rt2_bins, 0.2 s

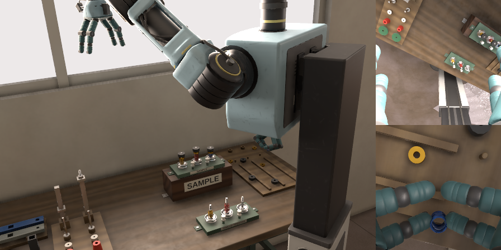R 282 -483 55, 11 40 -91, 97 -26 0, 4, tips 19 -10 106, 19 10 106, -19 14 109, -19 -14 109. L 559 115 606, 0 0 -100, 0 -100 0, 112, tips 19 66 131, 19 -66 131, -19 -66 131, -19 66 131. Base. Camera -323 847 777, 57 -73 -37, -80 -59 -5

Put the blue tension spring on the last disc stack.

0 128 128 129 128 128 128 246 128 128 128 128 128 128 128 128 128 128 128 128 128 128 128 128 128 128 0 128 128 128 128 128 128 128 128 128 128 128 128 128 128 128
